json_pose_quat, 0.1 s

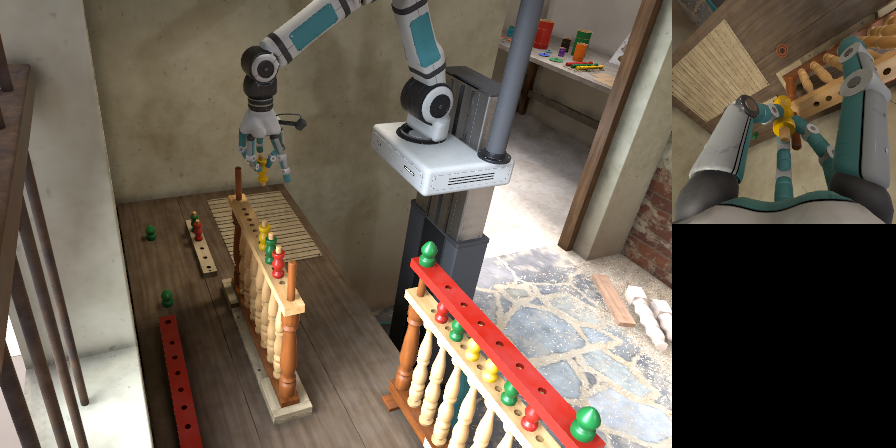R 548 50 404, -3 0 -100, 99 10 -3, 14, tips 0 -14 144, 90 -29 145, 9 12 145, -10 13 145, -89 -29 145. Base. Camera 890 1251 1004, -36 -77 -52, -92 38 7
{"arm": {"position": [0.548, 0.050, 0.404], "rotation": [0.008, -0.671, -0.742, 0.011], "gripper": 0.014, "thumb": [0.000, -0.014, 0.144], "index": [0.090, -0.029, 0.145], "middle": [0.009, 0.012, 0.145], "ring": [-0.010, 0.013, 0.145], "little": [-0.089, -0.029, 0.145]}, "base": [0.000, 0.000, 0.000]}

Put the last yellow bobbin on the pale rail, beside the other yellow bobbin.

{"arm": {"position": [0.558, 0.105, 0.406], "rotation": [0.006, -0.674, -0.739, 0.003], "gripper": 0.001, "thumb": [0.000, 0.011, 0.124], "index": [0.089, -0.029, 0.145], "middle": [-0.009, -0.009, 0.125], "ring": [0.008, -0.008, 0.127], "little": [-0.090, -0.029, 0.145]}}
